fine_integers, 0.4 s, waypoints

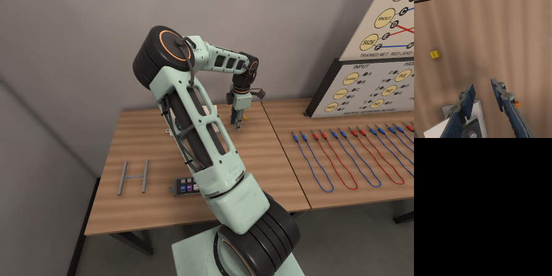R 488 -203 83, -1 1 -100, -99 15 1, 38. Base. Camera -7 109 665, 61 -22 -77, -34 -94 0
48793,-20328,8309,20475,-23808,-239,3815,0,0,0

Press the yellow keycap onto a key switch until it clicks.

57015,-30431,5922,20920,-23444,10,3815,-8,5,1
